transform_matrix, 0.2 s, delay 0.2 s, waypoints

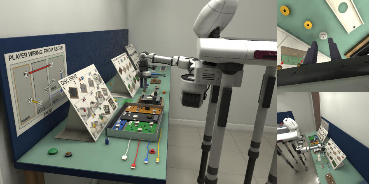R 582 -410 875, 0 0 -100, -81 58 0, 27. Base. Camera 285 1098 1312, 20 -93 -30, -97 -22 2
matrix: -0.585 -0.811 0.002 0.582 -0.811 0.585 -0.001 -0.410 0.000 -0.002 -1.000 0.875; gripper: 0.027
base: 0.000 0.000 0.000

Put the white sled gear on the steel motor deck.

matrix: -0.580 -0.814 0.003 0.578 -0.814 0.580 0.004 -0.413 -0.005 0.000 -1.000 0.849
base: 0.000 0.000 -0.001
